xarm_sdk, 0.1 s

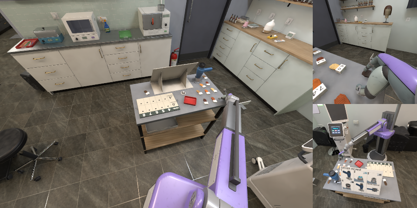R 939 -128 27, 45 42 -79, 69 -73 0, 24, tips 15 18 122, 15 77 123, 7 36 87, -9 31 78, -18 32 70. Base. Head 20 50. Camera 30 197 818, 60 22 -77, 34 -94 0
arm.set_servo_cartesian([939.2, -128.1, 26.7, 179.8, -38.2, 43.6])
arm.set_gripper_position(218)
arm.move_thumb(15.2, 17.7, 122.0)
arm.move_index(15.0, 77.2, 123.0)
arm.move_middle(6.6, 36.0, 87.0)
arm.move_ring(-8.7, 31.3, 78.0)
arm.move_little(-18.5, 32.1, 70.4)
base.move(0.0, 0.0, 0.0)
head.move(19.9, 50.0)

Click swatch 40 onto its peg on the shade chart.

arm.set_servo_cartesian([921.2, -139.9, 53.5, 179.9, -38.2, 43.5])
arm.set_gripper_position(217)
arm.move_thumb(15.6, 18.6, 121.7)
arm.move_index(14.3, 77.2, 123.1)
arm.move_middle(6.6, 36.2, 87.4)
arm.move_ring(-8.7, 31.2, 77.5)
arm.move_little(-17.4, 32.6, 70.5)
base.move(0.0, -0.2, 0.0)
